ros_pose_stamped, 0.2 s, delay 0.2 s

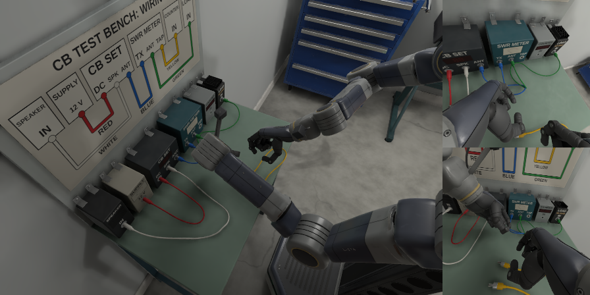R 436 11 955, 15 48 -87, 96 -27 2, 11, tips 18 29 107, 17 66 108, 6 43 74, -10 40 66, -21 39 60. L 522 33 949, -43 -58 -69, -88 8 47, 11, tips 17 -28 106, 18 -66 108, 6 -44 74, -10 -40 66, -22 -39 60. Base. Camera 326 457 1602, 29 -53 -80, -88 -47 -1
right_pose: {position: {x: 0.4362, y: 0.0113, z: 0.9551}, orientation: {x: -0.769, y: -0.585, z: -0.213, w: 0.148}}
right_gripper: {position: 0.0109}
right_thumb: {thumb_x: 0.0178, thumb_y: 0.0288, thumb_z: 0.1066}
right_index: {index_x: 0.0173, index_y: 0.0659, index_z: 0.1079}
right_middle: {middle_x: 0.0062, middle_y: 0.0435, middle_z: 0.0741}
right_ring: {ring_x: -0.0098, ring_y: 0.0402, ring_z: 0.0657}
right_little: {little_x: -0.0213, little_y: 0.0386, little_z: 0.0598}
left_pose: {position: {x: 0.5225, y: 0.0325, z: 0.9494}, orientation: {x: 0.677, y: -0.623, z: 0.044, w: 0.389}}
left_gripper: {position: 0.0114}
left_thumb: {thumb_x: 0.0171, thumb_y: -0.0283, thumb_z: 0.1064}
left_index: {index_x: 0.0176, index_y: -0.0657, index_z: 0.1082}
left_middle: {middle_x: 0.0063, middle_y: -0.0437, middle_z: 0.0741}
left_ring: {ring_x: -0.0100, ring_y: -0.0398, ring_z: 0.0659}
left_little: {little_x: -0.0217, little_y: -0.0388, little_z: 0.0597}
base: {forward: 0.0000, left: 0.0000, turn_left: 0.000}

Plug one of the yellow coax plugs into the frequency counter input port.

right_pose: {position: {x: 0.3854, y: 0.0277, z: 0.9395}, orientation: {x: -0.711, y: -0.663, z: -0.171, w: 0.160}}
right_gripper: {position: 0.0111}
right_thumb: {thumb_x: 0.0177, thumb_y: 0.0284, thumb_z: 0.1065}
right_index: {index_x: 0.0171, index_y: 0.0656, index_z: 0.1078}
right_middle: {middle_x: 0.0060, middle_y: 0.0437, middle_z: 0.0739}
right_ring: {ring_x: -0.0099, ring_y: 0.0407, ring_z: 0.0652}
right_little: {little_x: -0.0207, little_y: 0.0387, little_z: 0.0590}
left_pose: {position: {x: 0.5225, y: 0.0322, z: 0.9495}, orientation: {x: 0.677, y: -0.623, z: 0.044, w: 0.388}}
left_gripper: {position: 0.0113}
left_index: {index_x: 0.0176, index_y: -0.0657, index_z: 0.1081}
left_middle: {middle_x: 0.0063, middle_y: -0.0437, middle_z: 0.0740}
left_ring: {ring_x: -0.0100, ring_y: -0.0398, ring_z: 0.0655}
left_little: {little_x: -0.0214, little_y: -0.0389, little_z: 0.0599}
base: {forward: 0.0001, left: 0.0001, turn_left: 0.000}
